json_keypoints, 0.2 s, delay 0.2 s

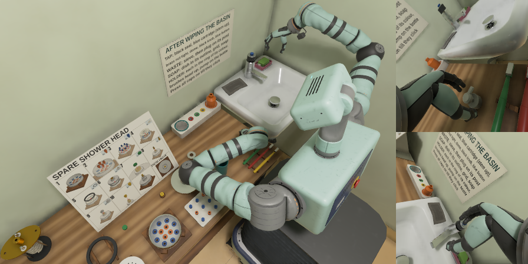R 522 -382 312, 0 0 -100, 94 34 0, 52, tips 12 7 105, 17 71 106, 3 71 105. L 373 -48 47, 0 0 -100, -88 47 0, 50, tips 13 -8 105, 20 -71 106, 5 -70 105. Base. Camera 50 517 968, 46 -39 -80, -69 -73 -4
{"right": {"points": [521.6, -382.6, 432.5, 487.9, -394.5, 312.4, 555.3, -370.1, 312.5], "thumb": [12.5, 6.8, 104.7], "index": [17.4, 71.1, 105.5], "middle": [3.2, 71.1, 105.4]}, "left": {"points": [373.5, -48.1, 166.7, 342.3, -31.5, 46.9, 404.1, -64.1, 46.6], "thumb": [12.7, -7.9, 104.7], "index": [20.2, -70.7, 105.6], "middle": [5.4, -69.8, 105.5]}, "base": [0.0, 0.0, 0.000]}

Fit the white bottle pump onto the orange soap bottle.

{"right": {"points": [521.4, -382.4, 432.5, 487.8, -394.4, 312.5, 555.2, -370.0, 312.5], "thumb": [13.2, 6.4, 104.7], "index": [17.3, 71.3, 105.5], "middle": [3.2, 71.3, 105.4]}, "left": {"points": [372.9, -48.2, 138.7, 347.5, -34.6, 18.7, 397.8, -61.2, 18.6], "thumb": [12.8, -14.0, 104.7], "index": [20.2, -63.2, 105.6], "middle": [5.3, -61.3, 105.5]}, "base": [0.1, -0.2, 0.000]}
